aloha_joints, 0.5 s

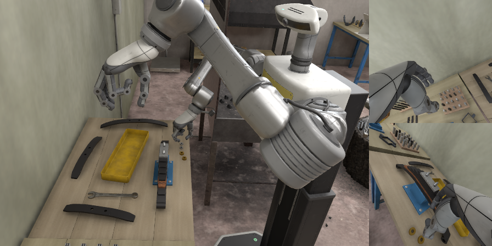R joints 3 86 -31 139 -145 48 -128, 363 -309 125, 0 0 -100, 96 29 0, 16, tips 16 28 122, 18 73 123, 7 47 80, -11 44 71. L joints 96 70 -51 111 85 -97 62, 620 233 624, 0 0 -100, -100 0 0, 49, tips 13 -18 134, 25 -83 135, 6 -83 135, -11 -44 71. Torso joints 814. Base. Camera 624 850 939, -19 -83 -52, -98 19 5
[1.677, 1.217, -0.894, 1.936, 1.480, -1.696, 1.084, 0.48, 0.013, -0.018, 0.134, 0.025, -0.083, 0.135, 0.006, -0.083, 0.135, -0.011, -0.044, 0.071, 0.044, 1.505, -0.543, 2.424, -2.524, 0.833, -2.226, 0.15, 0.016, 0.028, 0.122, 0.018, 0.073, 0.123, 0.007, 0.047, 0.080, -0.011, 0.044, 0.071, 0.814, 0.000, 0.000, 0.000]

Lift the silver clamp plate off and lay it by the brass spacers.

[1.677, 1.218, -0.893, 1.937, 1.481, -1.695, 1.084, 0.47, 0.013, -0.018, 0.134, 0.026, -0.083, 0.136, 0.006, -0.084, 0.135, -0.011, -0.044, 0.072, 0.401, 1.176, -0.494, 2.461, -2.450, 1.513, -2.007, 0.15, 0.016, 0.028, 0.122, 0.018, 0.073, 0.123, 0.007, 0.047, 0.080, -0.011, 0.044, 0.071, 0.814, 0.000, 0.000, 0.000]
